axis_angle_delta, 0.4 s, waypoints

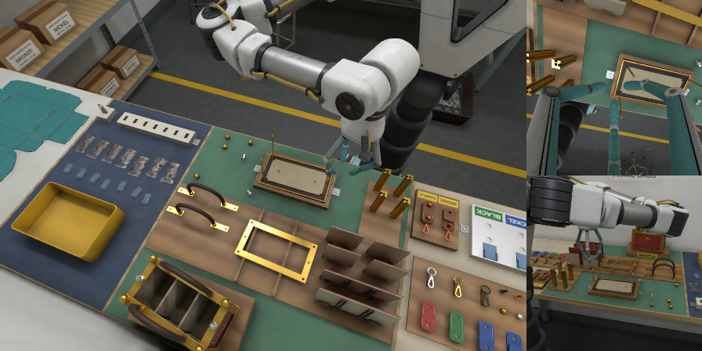R 355 -114 144, -1 -3 -100, -14 -99 3, 33, tips 0 -23 200, 21 12 200, -20 11 200. Base. Camera 773 -84 740, -44 -28 -86, -49 87 -4

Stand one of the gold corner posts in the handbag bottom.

position: -0.3 9.2 -1.4; rotation: 0.04 0.00 1.00 37.2; gripper: 3.0; thumb: 0.0 0.2 0.0; index: -0.3 -0.1 0.0; middle: 0.1 -0.1 0.0
base: 0.0 0.0 0.0
